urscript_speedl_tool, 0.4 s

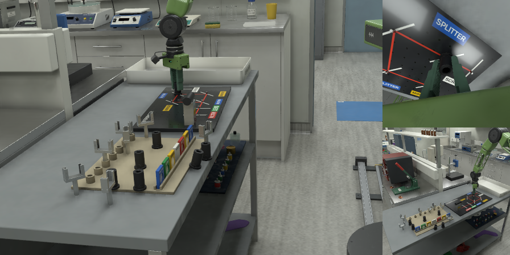R -80 513 1981, 0 100 0, -58 0 81, 24. Base. Camera 546, -2 32 95, 100 6 0

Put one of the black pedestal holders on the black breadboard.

speedl(in_tool([0.000, 0.000, 0.001, 0.00, 0.01, 0.00]), a=5)
rq_move(160)
set_base([0.000, 0.000, 0.000])
